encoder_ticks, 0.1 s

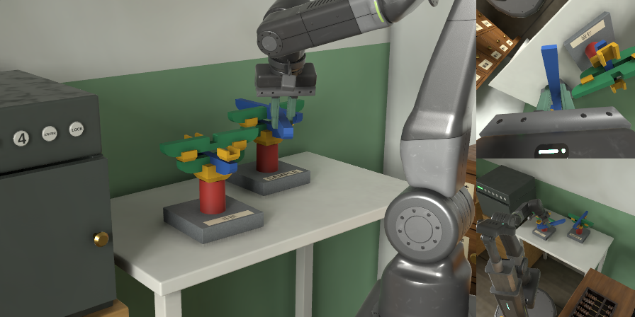R joints 6 0 107 -21 61 -117, 383 -166 998, 19 -33 -92, 87 49 0, 17. Torso joints 326. Base. Camera -103 1054 1310, 41 -87 -28, -90 -43 -1
2119,2053,3263,1811,2741,713,17,326,0,0,2048

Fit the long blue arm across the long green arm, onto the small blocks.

2083,2052,3234,1833,2746,626,0,326,0,0,2048
